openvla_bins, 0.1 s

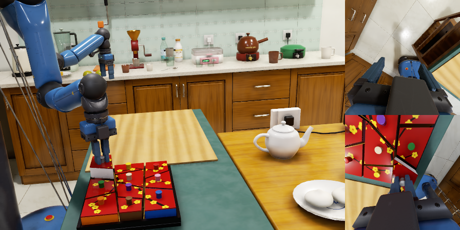R -213 131 1042, 5 95 31, -84 21 -50, 16. L -366 -221 1942, 5 95 31, 57 22 -79, 94. Base. Camera 531, -5 -95 -31

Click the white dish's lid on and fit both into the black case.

129 135 130 128 128 128 0 128 128 128 128 128 128 255 128 128 128
